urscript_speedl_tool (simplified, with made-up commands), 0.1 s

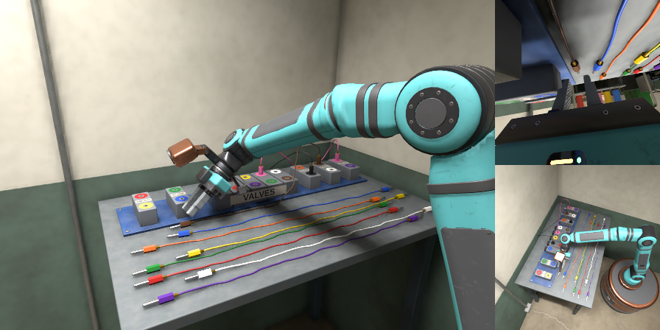R -158 404 807, -63 68 -37, 51 0 -86, 24. Base. Camera 452, 0 32 95, 100 0 0

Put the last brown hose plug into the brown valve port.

speedl(in_tool([0.017, 0.008, 0.048, 0.00, 0.00, 0.00]), a=5)
rq_move(198)
set_base([0.000, 0.000, 0.00])
